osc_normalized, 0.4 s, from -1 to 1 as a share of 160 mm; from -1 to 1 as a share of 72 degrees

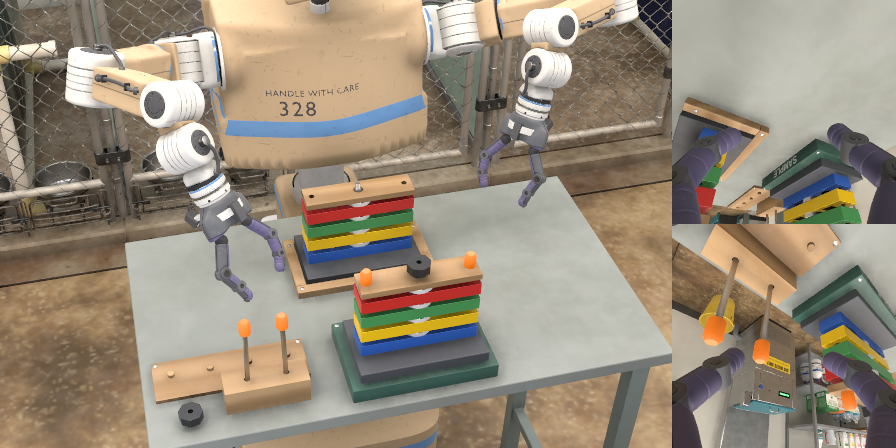R 562 -213 1072, 41 38 -83, -66 75 1, 63, tips 0 -40 146, 0 40 146. L 346 274 995, 24 -33 -91, 82 58 0, 70, tips 0 44 146, 0 -43 147. Base. Camera 1748 -357 2168, -75 17 -64, 22 97 -1

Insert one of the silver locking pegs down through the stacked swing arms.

[0.297, -0.214, -0.059, -0.001, 0.003, -0.131, -0.01, 0.000, 0.000, 0.000, 0.000, 0.000, 0.000, 0.000, 0.000, 0.000, 0.000, 0.000, 0.000, -0.10, 0.000, 0.000, 0.000, 0.000, 0.000, 0.000, 0.000, 0.000, 0.000]
